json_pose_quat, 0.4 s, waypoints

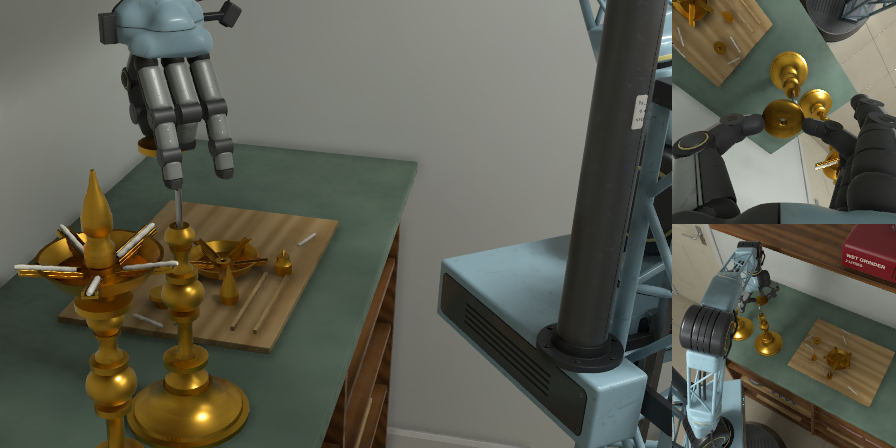R 309 540 381, 0 0 -100, -99 -13 0, 46, tips 0 -37 161, 30 95 176, 0 33 161, -30 95 176. Base. Camera -689 796 756, 81 -39 -43, -42 -91 3
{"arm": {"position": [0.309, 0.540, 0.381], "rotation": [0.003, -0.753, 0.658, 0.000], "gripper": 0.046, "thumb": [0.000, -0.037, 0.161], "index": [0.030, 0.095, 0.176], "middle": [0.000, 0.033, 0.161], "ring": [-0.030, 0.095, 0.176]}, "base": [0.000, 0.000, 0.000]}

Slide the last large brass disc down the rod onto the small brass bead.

{"arm": {"position": [0.293, 0.551, 0.381], "rotation": [0.003, -0.772, 0.636, 0.000], "gripper": 0.032, "thumb": [0.000, -0.022, 0.154], "index": [0.030, 0.096, 0.175], "middle": [0.000, 0.010, 0.151], "ring": [-0.030, 0.095, 0.177]}}
